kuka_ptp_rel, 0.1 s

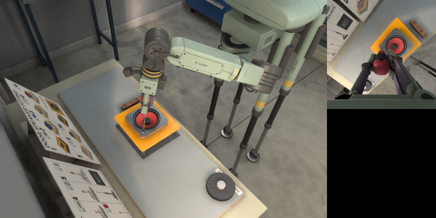R joints -59 118 69 85 62 101 11, 732 52 245, 14 -9 -99, -74 -67 -4, 28. Torso joints 606. Base. Camera 1057 568 921, -40 -52 -75, -79 61 0

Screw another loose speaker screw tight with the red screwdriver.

PTP_REL {A1 0.07, A2 0.40, A3 0.15, A4 0.20, A5 0.18, A6 -0.03, A7 -12.83}
GRIP(19.5)
